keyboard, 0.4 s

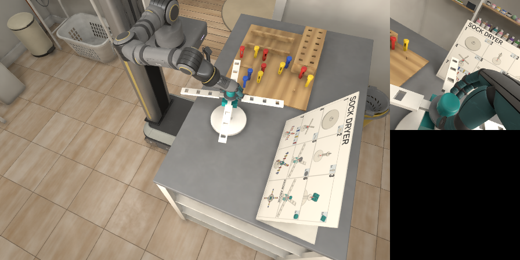R 79 673 531, 16 95 28, 89 -1 -46, 43, tips 13 12 105, 18 67 105, 3 67 105. Base. Camera 1717, -6 87 49, 100 7 0

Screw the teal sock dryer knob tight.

> d2 w2 k13 q3 j7
